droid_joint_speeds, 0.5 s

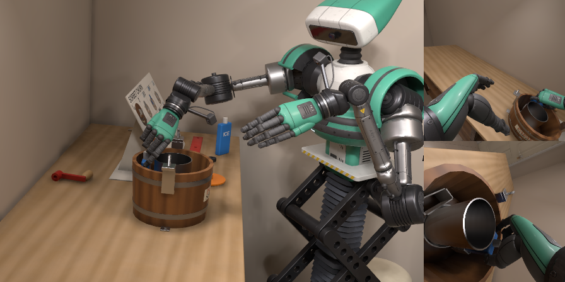R joints 78 25 -67 83 52 -58 -18, 653 -25 147, 47 -21 -86, 44 90 2, 36, tips 15 12 125, 15 81 125, 6 45 62, -10 43 56, -22 42 51. L joints 26 36 17 131 54 -88 63, 489 251 303, 36 -68 -63, -90 -42 -7, 96, tips 15 12 123, 21 -106 124, 4 -106 125, -13 -107 122, -28 -104 102. Torso joints 260. Base. Camera 1179 1309 645, -45 -84 -29, -89 45 8

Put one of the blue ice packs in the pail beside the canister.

[0.00, 0.01, -0.07, -0.01, 0.00, 0.06, 0.03, 0.78, 0.000, 0.000, 0.000, 0.000, 0.000, 0.000, 0.000, 0.000, 0.000, 0.000, 0.000, 0.000, 0.000, 0.000, 0.000, 0.00, 0.00, 0.00, 0.00, 0.00, 0.00, 0.00, 0.00, 0.000, 0.000, 0.000, 0.000, 0.000, 0.000, 0.000, 0.000, 0.000, 0.000, 0.000, 0.000, 0.000, 0.000, 0.000, -0.001, 0.000, 0.000, 0.000]
